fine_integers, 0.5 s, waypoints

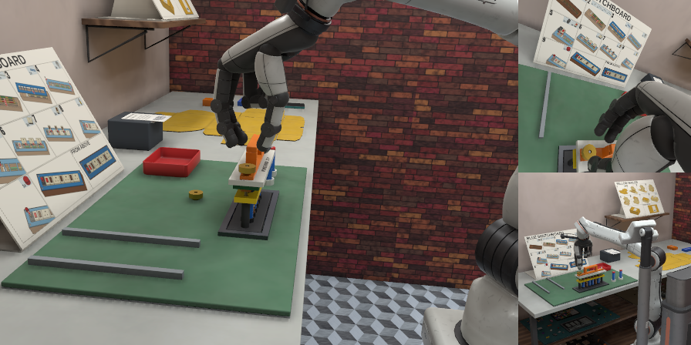R 540 102 172, 0 1 -100, 86 -51 -1, 32, tips 22 40 176, 34 94 178, 9 93 178, -14 58 94, -30 55 85. Base. Camera 439 895 368, 10 -95 -30, -99 -12 4
54004,10192,17168,-27243,-15478,-14,3246,2154,3963,17642,3354,9355,17795,933,9324,17779,-1385,5753,9366,-3002,5546,8480,0,0,0

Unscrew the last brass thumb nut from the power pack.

54123,10295,13101,-27303,-15511,19,3301,2153,3972,17642,3355,9280,17797,930,9315,17774,-1389,5758,9317,-2970,5570,8442,1,-1,0
